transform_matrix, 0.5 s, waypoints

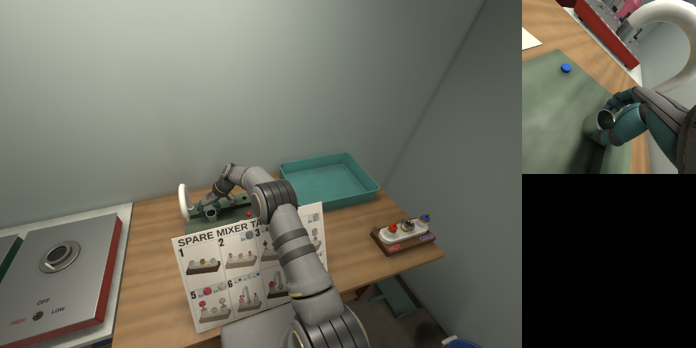R 587 163 51, -1 -1 -100, 18 98 -1, 37, tips 13 15 105, 20 64 105, 6 64 105. Base. Camera 20 134 758, 70 -22 -68, -30 -95 0
matrix: -0.984 0.180 -0.007 0.587 0.180 0.984 -0.005 0.163 0.006 -0.006 -1.000 0.051; gripper: 0.037; thumb: 0.013 0.015 0.105; index: 0.020 0.064 0.105; middle: 0.006 0.064 0.105
base: 0.000 0.000 0.000

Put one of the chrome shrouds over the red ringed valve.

matrix: -0.948 0.318 -0.002 0.524 0.318 0.948 -0.003 0.004 0.001 -0.003 -1.000 0.143; gripper: 0.022; thumb: 0.013 0.027 0.103; index: 0.020 0.058 0.105; middle: 0.006 0.057 0.103
